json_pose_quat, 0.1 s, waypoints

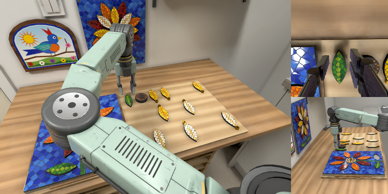R 797 88 57, 1 0 -100, -3 -100 0, 39. Base. Camera 243 180 485, 72 -24 -65, -31 -95 1
{"arm": {"position": [0.797, 0.088, 0.057], "rotation": [0.001, -1.000, 0.013, -0.003], "gripper": 0.039}, "base": [0.000, 0.000, 0.000]}

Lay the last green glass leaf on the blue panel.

{"arm": {"position": [0.803, 0.088, 0.050], "rotation": [0.001, -1.000, 0.021, -0.003]}, "base": [-0.001, 0.000, 0.000]}
